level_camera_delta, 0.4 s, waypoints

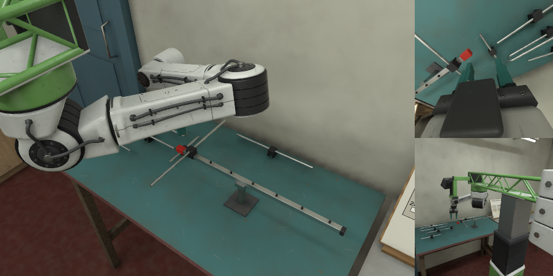R -134 696 870, 0 100 -1, -46 0 89, 50. Base. Camera 1656, -4 65 76, 100 5 0

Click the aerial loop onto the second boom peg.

R456522577500551500500
